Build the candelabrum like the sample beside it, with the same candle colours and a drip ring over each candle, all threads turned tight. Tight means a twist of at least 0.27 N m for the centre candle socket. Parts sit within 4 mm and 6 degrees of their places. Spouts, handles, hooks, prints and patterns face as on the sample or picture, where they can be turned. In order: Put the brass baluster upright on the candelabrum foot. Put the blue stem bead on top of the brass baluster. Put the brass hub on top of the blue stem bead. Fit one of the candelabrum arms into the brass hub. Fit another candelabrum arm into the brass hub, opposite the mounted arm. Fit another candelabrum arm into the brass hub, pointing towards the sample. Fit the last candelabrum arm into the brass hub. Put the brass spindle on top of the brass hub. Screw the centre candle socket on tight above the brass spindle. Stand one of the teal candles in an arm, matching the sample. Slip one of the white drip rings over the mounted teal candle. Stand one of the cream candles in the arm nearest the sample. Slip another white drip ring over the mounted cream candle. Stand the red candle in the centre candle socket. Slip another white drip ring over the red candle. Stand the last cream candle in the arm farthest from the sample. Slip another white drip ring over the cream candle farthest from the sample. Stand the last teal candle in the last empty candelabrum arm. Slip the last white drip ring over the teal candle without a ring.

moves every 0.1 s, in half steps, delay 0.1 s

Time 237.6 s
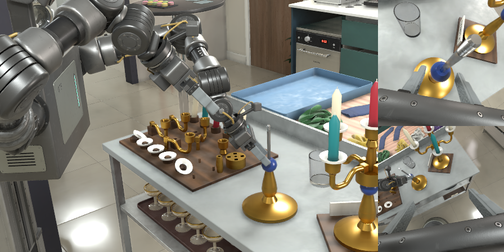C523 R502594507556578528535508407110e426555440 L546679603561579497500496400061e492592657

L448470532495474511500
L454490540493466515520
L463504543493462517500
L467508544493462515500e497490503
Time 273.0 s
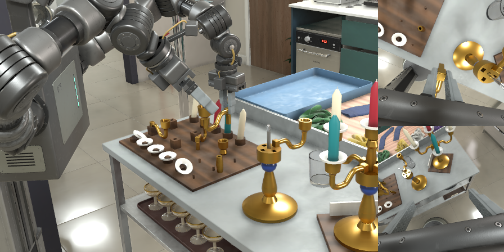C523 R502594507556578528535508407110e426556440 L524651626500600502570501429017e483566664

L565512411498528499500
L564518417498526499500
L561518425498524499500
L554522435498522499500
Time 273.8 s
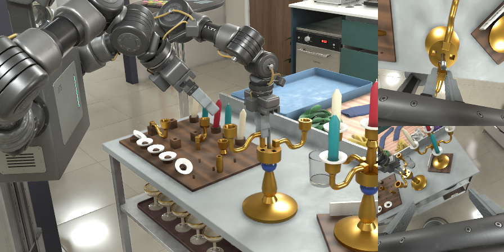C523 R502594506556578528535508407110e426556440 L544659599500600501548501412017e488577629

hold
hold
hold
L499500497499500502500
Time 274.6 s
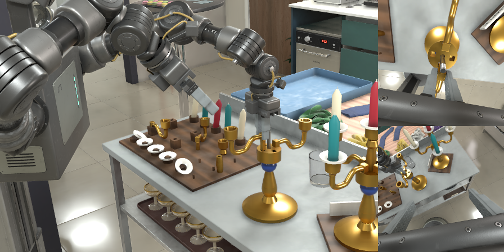C523 R502594507556578528535508407110e426556440 L544660599500600501548501412017e488578629

L498506499
L498508499
L498508499
L500504500
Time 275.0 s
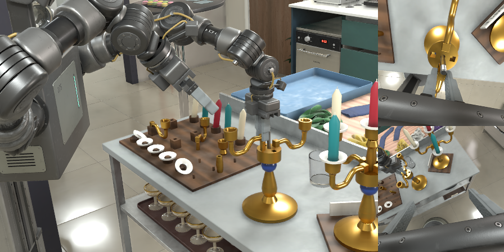C523 R502594507556578528535508407110e426556440 L544662599500600500547500412017e489579630

hold
hold
L500518500
L500534500
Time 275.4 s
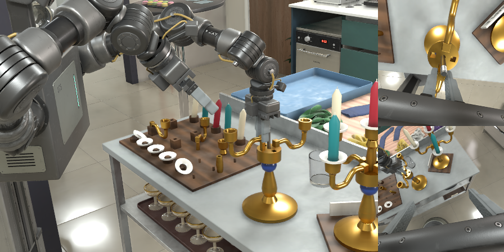C523 R502594507556578528535508407110e426556440 L544662599499600500547500412017e489579630

L500538500
L502528501
L502516501
hold
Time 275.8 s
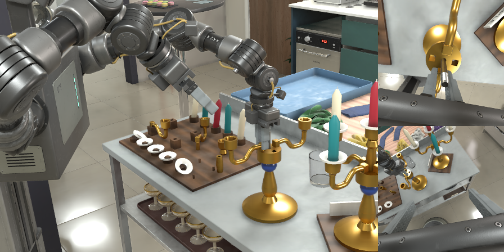C523 R502594507556578528535508407110e426556440 L543669599499600500547500412017e490583630

hold
hold
hold
L500502500500500500513
hold
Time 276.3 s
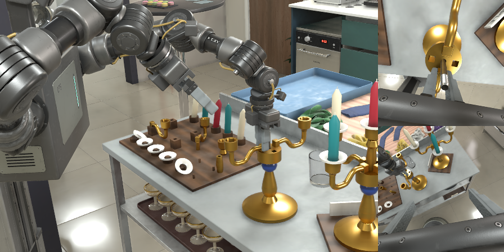C523 R502594507556578528535508407110e426556440 L544669599499600500547500412017e490584630

hold
hold
L499492502
L499476502
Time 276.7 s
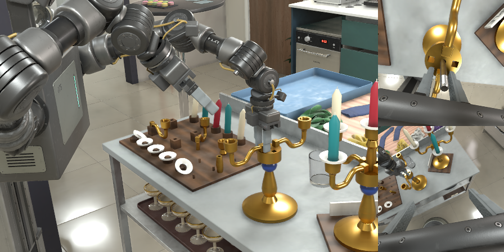C523 R502594507556578528535508407110e426556440 L544670599499600500547500412030e490584630

L500458500
L498446499
L500446500
L500456500
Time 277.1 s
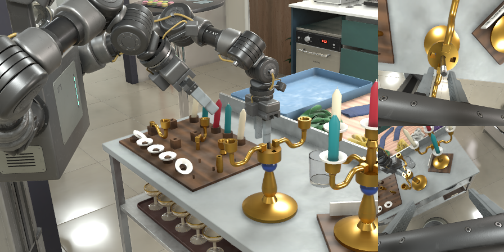C523 R502594507556578528535508407110e426556440 L544661599500600500547500412030e489579630

L500474500
L498490499
hold
hold
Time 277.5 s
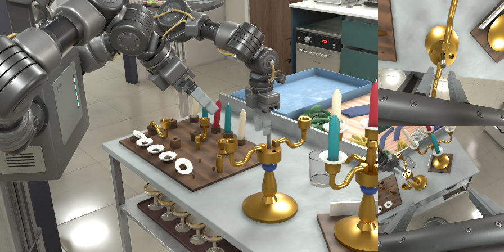C523 R502594507556578528535508407110e426556440 L544656599499600500547500412030e488576629

hold
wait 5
L479506519500492500500
L458514539498486499500
L440520563496478499500
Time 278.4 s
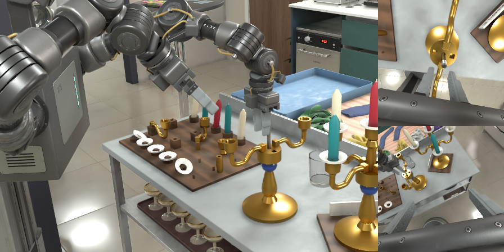C523 R502594506556578528535508407110e426556440 L542657600499600500549500413030e488575632

L428524576496474499500
L422526582498472499500
L422526582498470499500
L426524584498470499500e473512619
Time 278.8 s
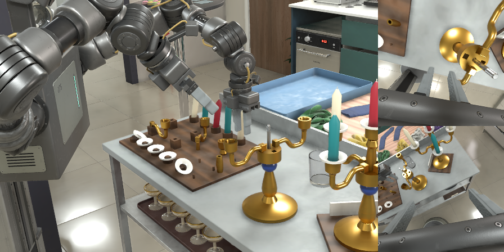C523 R502594507556578528535508407110e426556440 L528661615501600498563498422030e487575660

L429524585497470501500e465508613
L433522588497470501500
L435522595497470501500
L438520598497472501500
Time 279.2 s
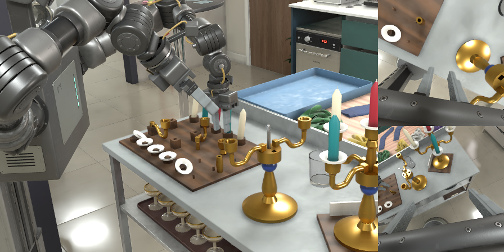C523 R502594506556578528535508407110e426556440 L514666633503600497579496438030e480577684

L442520599497472501500
L444518598497470501500
L446516598497470501500
L446516600497472501500e416522589
